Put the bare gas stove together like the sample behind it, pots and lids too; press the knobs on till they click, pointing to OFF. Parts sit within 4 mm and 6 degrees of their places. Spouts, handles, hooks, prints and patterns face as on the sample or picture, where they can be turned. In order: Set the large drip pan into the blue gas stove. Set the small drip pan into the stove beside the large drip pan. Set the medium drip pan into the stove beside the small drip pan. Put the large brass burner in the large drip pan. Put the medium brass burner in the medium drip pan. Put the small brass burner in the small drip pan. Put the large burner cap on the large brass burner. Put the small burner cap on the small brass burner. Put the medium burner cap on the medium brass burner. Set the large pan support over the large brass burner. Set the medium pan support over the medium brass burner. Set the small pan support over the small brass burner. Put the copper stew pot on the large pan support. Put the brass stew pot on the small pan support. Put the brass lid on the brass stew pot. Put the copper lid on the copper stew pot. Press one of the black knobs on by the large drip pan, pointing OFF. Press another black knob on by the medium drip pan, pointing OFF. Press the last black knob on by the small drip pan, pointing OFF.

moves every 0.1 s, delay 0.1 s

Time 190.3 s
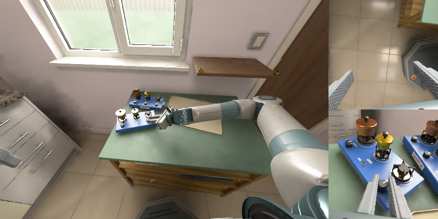C543 R474629364429557540549500587020e607578336 L373584278500600500599500517128e333551212 E490543

hold
R500499499
R500498499
hold
R500497499500500500500
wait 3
R500497499500500500510
R500498499500500501509
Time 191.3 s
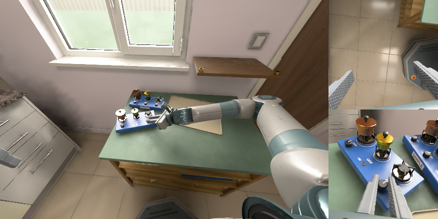C543 R474629363429557541549500587030e606578336 L373584278500600500599500517128e333551212 E490543

hold
hold
R503494500
R503484500
R512475504499504499500e506480502
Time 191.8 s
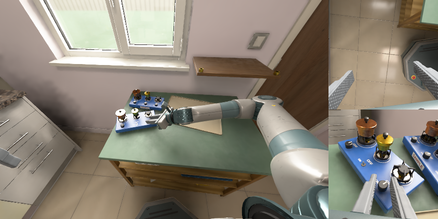C543 R474628363429557541549500587029e607578336 L373584278500600500599500517128e333551212 E490543

R528472512499511498500e513478498
R544478520498517497500e520480493
R556487524497522496500e524486489
R562496527496524496500e525492486
R564502527496525496500e524497485
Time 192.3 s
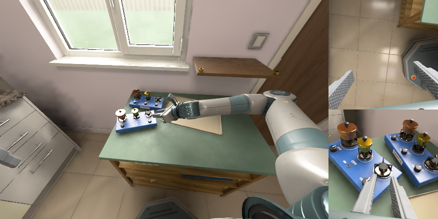C543 R490620371441561552566500575029e614571333 L373584278500600500599500517128e333551212 E490543

R564505528496525496500e522496486
R565506527496525496500e520497486
R565506527496525497500e520496486
R565506526496525497500e518496487
R565506526495526497500e516495489
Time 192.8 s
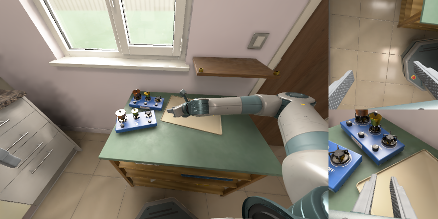C543 R514623381463567565587500549029e623569327 L373584278500600500599500517128e333551212 E490543

R565506525495526497500e514496490
R565505525495526498500e513496490
R565506524495525498500e513495490
R565506524495525499500
R564507523495525499500
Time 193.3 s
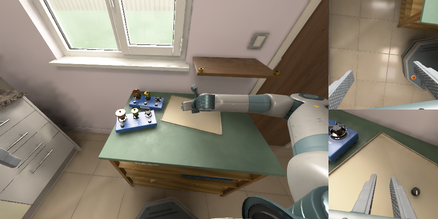C543 R539625392488572568598500517029e628567323 L373584278500600500599500517128e333551212 E490543

R557510520495523499500
R546512516496518499500
R531512510498512500500
R518508505
R508504502500503500500
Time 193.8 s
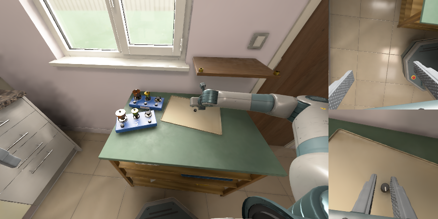C543 R555630398503576565600500495029e631568320 L373584278500600500599500517128e333551212 E490543

hold
hold
hold
hold
hold
R501508499
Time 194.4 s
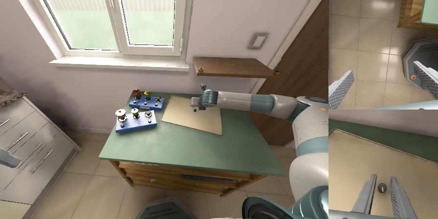C543 R556630398504576565600500494029e631569321 L373584278500600500599500517128e333551212 E490543

R502517499e499505500
R502524499
R501523499
R501516499
hold
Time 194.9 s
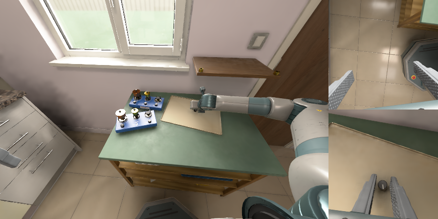C543 R556637398504576565600500494029e630571320 L373584278500600500599500517128e333551212 E490543

hold
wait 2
R500499499500500500471
hold
hold
R501499499
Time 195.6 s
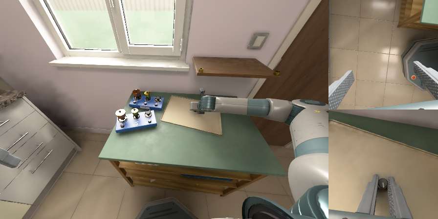C543 R556638398504576565600500494020e630572320 L373584278500600500599500517128e333551212 E490543

R498496498500499500500
R492489495500496500500
R480483490500491500500
R465480482500485500500
R453481476500480500500e495492507
R445483472500476500500e492493509
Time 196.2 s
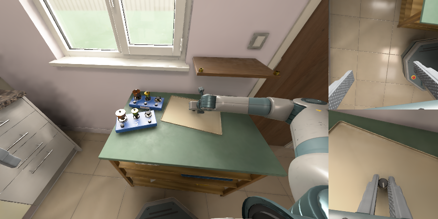C543 R549634395498576565600500504020e630570321 L373584278500600500599500517128e333551212 E490543

R442485470500475500500e490492511
R440486469500474501500
R441486468500474501500
R441486468500474501500
R440486468500474500500e480493517
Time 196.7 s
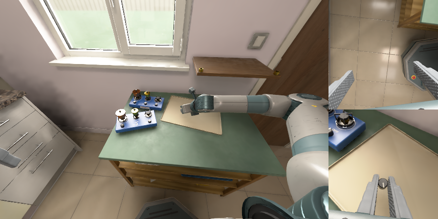C543 R527628383476575561593500536020e625568326 L373584278500600500599500517128e333551212 E490543

R440487469500474500500
R439488470500474500500
R440490473499474500500
R439492475499474501500e469492521
R438493478499474501500e466491522
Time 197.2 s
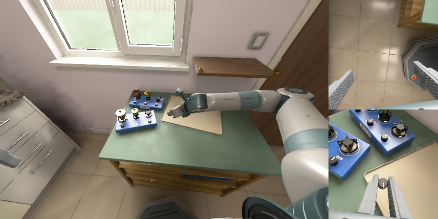C543 R503624372457576549575500566020e616565333 L373584278500600500599500517128e333551212 E490543

R438495479500474501500e464491522
R437496481500474501500e461492522
R437497481500474501500e457491522
R437497482500474500500
R438498483500474500500
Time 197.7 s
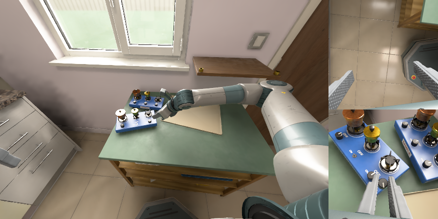C543 R479622365443576531548500588020e600562342 L373584278500600500599500517128e333551212 E490543

R439499483500475500500
R446502484500478501500e455495515
R457506487500482501500
R472507491501488501500
R485506495
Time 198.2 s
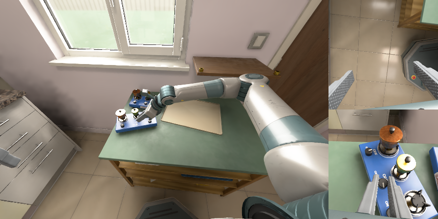C543 R458623359436576513520500598020e584560347 L373584278500600500599500517128e333551212 E490543

hold
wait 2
R501499499
hold
R501501499
R502504499
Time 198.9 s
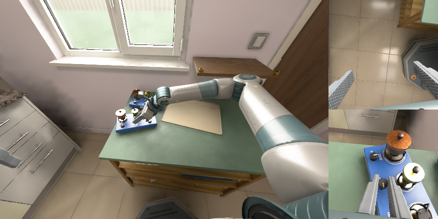C543 R455625358435576511516500599020e583561348 L373584278500600500599500517128e333551212 E490543

R502506499
R501508499
R501509499
R501509499
R501508499
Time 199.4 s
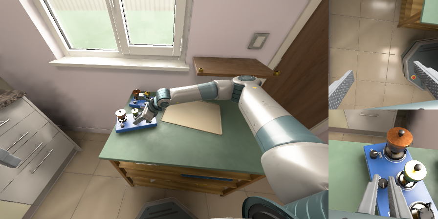C543 R455628358435576511516500599020e583563347 L373584278500600500599500517128e333551212 E490543

hold
hold
hold
R501500499500500500510
R501500499500500500509
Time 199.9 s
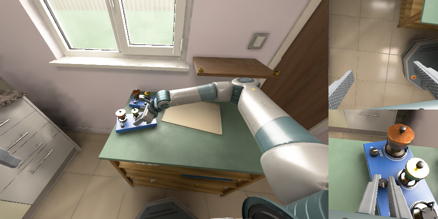C543 R455629358435575511516500599025e583564347 L373584278500600500599500517128e333551212 E490543

hold
R501499499499503499500
R501499499499507497500
R501499500498513494500
R501499500498518492500e478496505
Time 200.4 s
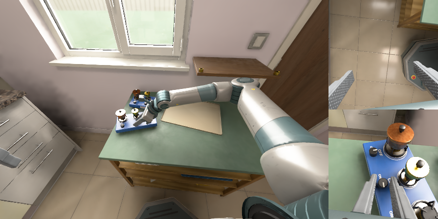C543 R455630358437577512520500598029e581564348 L373584278500600500599500517128e333551212 E490543

R501499501497522491500
R501499501497524491500
R502499501496525491500
R502499500496525491500e466493505
R502500500495525492500
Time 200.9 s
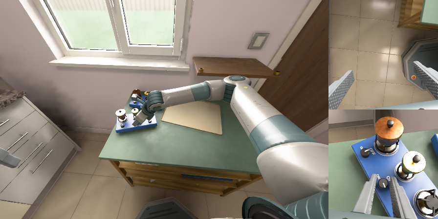C543 R455630358452584525547501588029e570562350 L373584278500600500599500517128e333551212 E490543

R502500500495525492500
R502500500494525492500
R503499500493524492500
R503499499493524493500e469492501
R503500499492524494500
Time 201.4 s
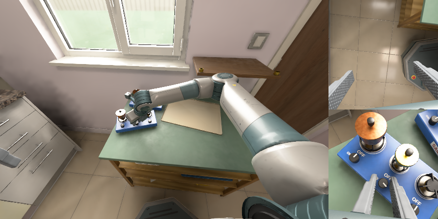C543 R456630359471591531574501568029e558560351 L373584278500600500599500517128e333551212 E490543

R502500498492524494500
R503500498491525495500
R502500497491524495500
R502500497491524496500
R502500497493520497500
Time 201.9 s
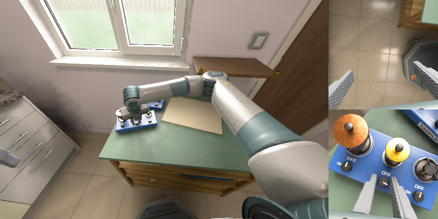C543 R456630358488596527592501540029e548559350 L373583278500600500599500517128e333551212 E490543

R502500497494516498500
R502499498496510499500
hold
hold
hold
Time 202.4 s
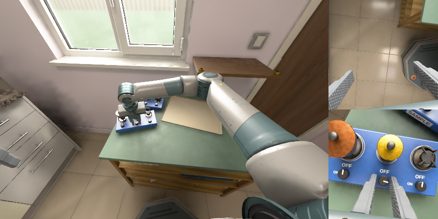C543 R457630358494598521597501524029e546560350 L373583278500600500599500517128e333551212 E490543

hold
R501499499500500500471
hold
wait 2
R501499500501498500500
R501499500501495500500
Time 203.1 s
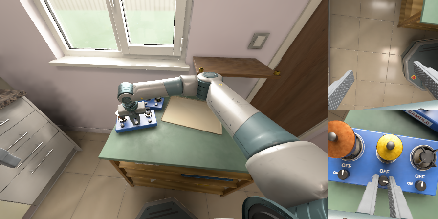C543 R457630358494598521597501523020e545560350 L373583278500600500599500517128e333551212 E490543

R501499500500489500500
R501499499500483500500
R501499499500478500500
R501499499500475500500
R501499499500474500500
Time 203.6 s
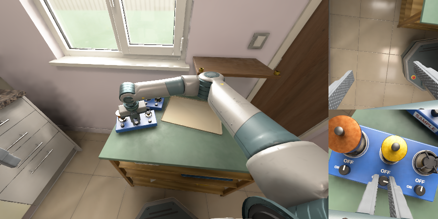C543 R457630358491597520591500541020e548559350 L373583278500600500599500517128e333551212 E490543

R500499499500474500500
R500499499500474500500
R501499499500474501500
R501499499500474501500
R501499499500473501500
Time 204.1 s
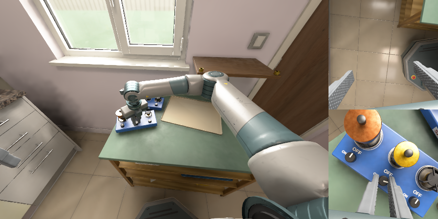C543 R457630358485598516572500570020e553559350 L373583278500600500599500517128e333551212 E490543

R501499499500473500500
R501499500500474500500
R501499500500474500500
R501499499500474500500
R501499499500474500500
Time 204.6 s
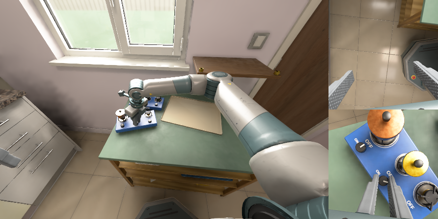C543 R457630358480598509543500590020e555560351 L373583278500600500599500517128e333551212 E490543

R500498499500474500500
R501498499500474500500e501499500
R501498499500473501500
R501499499500473501500
R500499499500473501500
